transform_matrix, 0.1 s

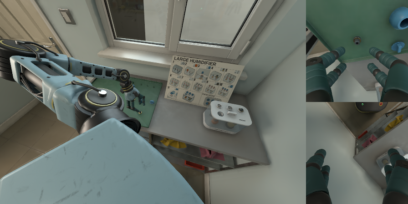R 431 -197 334, 0 0 -100, 0 100 0, 112, tips 19 -66 131, 19 66 131, -19 66 131, -19 -66 131. L 244 418 77, 13 -35 -93, 94 35 0, 44, tips 19 30 131, 19 -30 131, -19 -30 131, -19 30 131. Base. Head 54 52. Camera 96 62 604, 36 50 -79, 81 -59 0
right matrix: -1.000 0.003 0.000 0.431 0.003 1.000 0.000 -0.197 0.000 0.000 -1.000 0.334; gripper: 0.112; thumb: 0.019 -0.066 0.131; index: 0.019 0.066 0.131; middle: -0.019 0.066 0.131; ring: -0.019 -0.066 0.131
left matrix: -0.329 0.935 0.132 0.244 0.866 0.354 -0.353 0.418 -0.377 -0.002 -0.926 0.077; gripper: 0.044; thumb: 0.019 0.030 0.131; index: 0.019 -0.030 0.131; middle: -0.019 -0.030 0.131; ring: -0.019 0.030 0.131
base: 0.000 0.000 0.000
head: 0.941 0.907

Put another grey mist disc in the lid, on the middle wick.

right matrix: -1.000 0.003 -0.001 0.432 0.003 1.000 0.001 -0.197 0.001 0.001 -1.000 0.334
left matrix: -0.321 0.938 0.128 0.246 0.868 0.346 -0.355 0.412 -0.377 -0.003 -0.926 0.069; gripper: 0.037; thumb: 0.019 0.025 0.131; index: 0.019 -0.025 0.131; middle: -0.019 -0.025 0.131; ring: -0.019 0.025 0.131
